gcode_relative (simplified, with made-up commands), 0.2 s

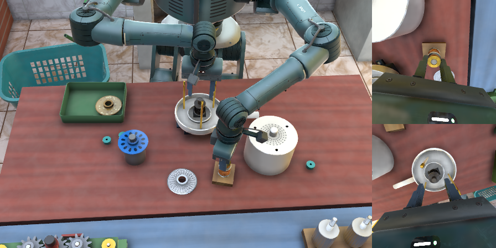R 351 35 153, -1 0 -100, 1 -100 0, 51. L 535 123 75, 0 1 -100, 96 -29 0, 30. Base. Camera 1194 72 1053, -62 -6 -78, -11 99 1

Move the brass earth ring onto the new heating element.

T2 G91 G1 X0.1 Y0.2 Z-4.4 A0.0 B0.0 C0.0 S25.6
